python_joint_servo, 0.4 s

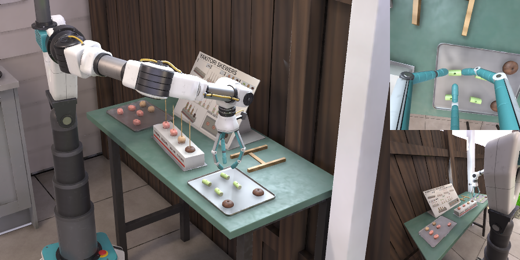R joints 99 69 -121 88 -86 67 -60, 491 -426 59, 0 0 -100, -21 -98 0, 34, tips 0 -24 199, 20 12 200, -20 12 200. Torso joints 471. Base. Camera -357 -2137 1156, 35 82 -45, 92 -40 -1
arm.servo_j([1.728, 1.203, -2.114, 1.540, -1.507, 1.174, -1.048])
arm.gripper.move(0.034)
arm.move_thumb(0.000, -0.024, 0.199)
arm.move_index(0.020, 0.012, 0.200)
arm.move_middle(-0.020, 0.012, 0.200)
torso.move(0.471)
base.move(0.000, 0.000, 0.000)

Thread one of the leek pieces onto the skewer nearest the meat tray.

arm.servo_j([1.701, 1.192, -2.118, 1.531, -1.511, 1.143, -1.043])
arm.move_middle(-0.020, 0.011, 0.199)
